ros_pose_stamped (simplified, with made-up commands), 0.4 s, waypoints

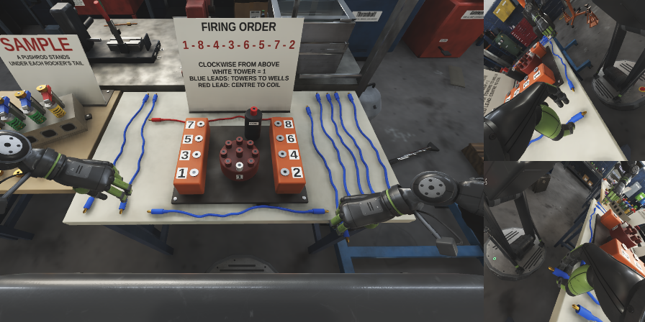R 232 -278 871, -3 -1 -100, -5 100 -1, 10, tips 15 34 124, 24 58 125, 6 58 125, -10 40 60, -21 39 54. L 303 345 923, 0 -1 -100, -2 100 -1, 40, tips 15 -20 124, 24 -74 125, 6 -75 125, -10 -40 66, -22 -39 60. Base. Head 0 57. Camera 91 1 1429, 54 0 -84, 0 -100 0
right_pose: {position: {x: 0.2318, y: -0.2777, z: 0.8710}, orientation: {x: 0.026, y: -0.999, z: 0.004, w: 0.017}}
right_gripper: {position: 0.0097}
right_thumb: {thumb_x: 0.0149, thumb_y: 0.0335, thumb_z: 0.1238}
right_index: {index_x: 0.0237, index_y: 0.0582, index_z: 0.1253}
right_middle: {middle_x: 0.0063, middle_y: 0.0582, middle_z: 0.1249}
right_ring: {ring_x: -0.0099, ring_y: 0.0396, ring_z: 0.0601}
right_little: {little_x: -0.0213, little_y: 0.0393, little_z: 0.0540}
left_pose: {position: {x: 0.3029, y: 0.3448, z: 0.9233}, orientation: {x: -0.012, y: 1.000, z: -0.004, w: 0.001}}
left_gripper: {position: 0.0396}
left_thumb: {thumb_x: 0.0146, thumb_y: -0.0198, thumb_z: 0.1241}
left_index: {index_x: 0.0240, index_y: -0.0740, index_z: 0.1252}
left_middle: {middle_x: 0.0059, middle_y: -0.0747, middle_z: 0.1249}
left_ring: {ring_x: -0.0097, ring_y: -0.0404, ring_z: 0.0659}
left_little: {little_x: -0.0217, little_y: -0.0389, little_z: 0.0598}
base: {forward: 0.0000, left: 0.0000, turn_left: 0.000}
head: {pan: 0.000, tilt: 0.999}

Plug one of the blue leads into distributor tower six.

right_pose: {position: {x: 0.2281, y: -0.2513, z: 0.9211}, orientation: {x: 0.062, y: -0.997, z: -0.052, w: -0.008}}
right_gripper: {position: 0.0000}
right_thumb: {thumb_x: 0.0214, thumb_y: 0.0776, thumb_z: 0.0983}
right_index: {index_x: 0.0186, index_y: 0.0341, index_z: 0.1131}
right_middle: {middle_x: 0.0051, middle_y: 0.0362, middle_z: 0.1124}
right_ring: {ring_x: -0.0099, ring_y: 0.0406, ring_z: 0.0576}
right_little: {little_x: -0.0213, little_y: 0.0405, little_z: 0.0517}
left_pose: {position: {x: 0.3016, y: 0.3444, z: 0.9236}, orientation: {x: -0.017, y: 1.000, z: -0.002, w: 0.003}}
left_thumb: {thumb_x: 0.0147, thumb_y: -0.0196, thumb_z: 0.1241}
left_index: {index_x: 0.0232, index_y: -0.0746, index_z: 0.1249}
left_middle: {middle_x: 0.0058, middle_y: -0.0749, middle_z: 0.1250}
left_ring: {ring_x: -0.0098, ring_y: -0.0404, ring_z: 0.0659}
left_little: {little_x: -0.0215, little_y: -0.0389, little_z: 0.0599}
base: {forward: 0.0000, left: -0.0001, turn_left: 0.000}
